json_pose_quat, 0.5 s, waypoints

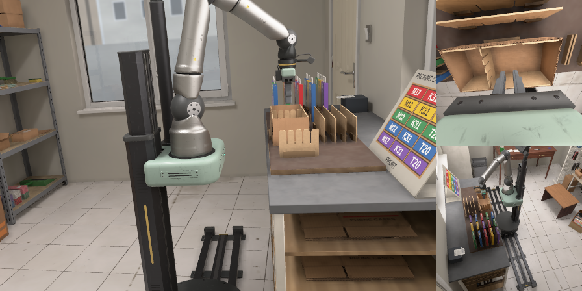R 393 194 1024, 0 0 -100, 0 -100 0, 16. Base. Camera 299 -1296 1251, -12 96 -25, 99 11 -7
{"arm": {"position": [0.393, 0.194, 1.024], "rotation": [0.002, -1.000, 0.002, 0.000], "gripper": 0.016}, "base": [0.000, 0.000, 0.000]}

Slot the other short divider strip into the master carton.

{"arm": {"position": [0.402, -0.003, 1.005], "rotation": [0.000, -1.000, 0.002, 0.002]}}
